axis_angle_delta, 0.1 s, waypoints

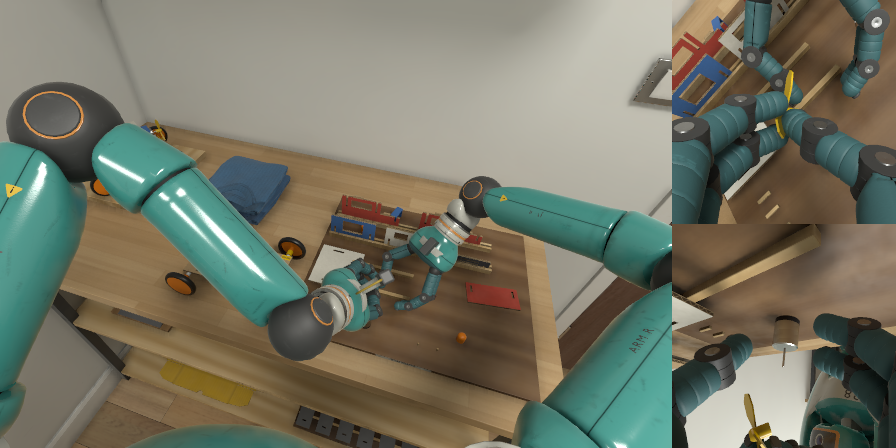R 449 -207 59, -35 57 -74, -76 -64 -13, 37, tips 0 -28 146, 12 26 146, -12 26 146. L 418 -155 126, 68 -42 -60, -73 -47 -50, 0, tips 0 7 144, 12 -6 146, -12 -4 146. Base. Camera 63 -92 621, 71 0 -71, 3 -100 3

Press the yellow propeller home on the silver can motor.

right position: -0.4 0.4 -0.3; rotation: 0.73 -0.34 0.59 2.6; gripper: 3.8; thumb: 0.0 0.0 0.0; index: 0.0 0.1 0.0; middle: 0.0 0.2 0.0
left position: 0.5 -0.6 0.4; rotation: 0.50 -0.76 -0.41 12.4; thumb: 0.0 -0.4 -0.1; index: 0.0 0.2 -0.1; middle: 0.0 0.3 -0.1
base: 0.0 0.0 0.0
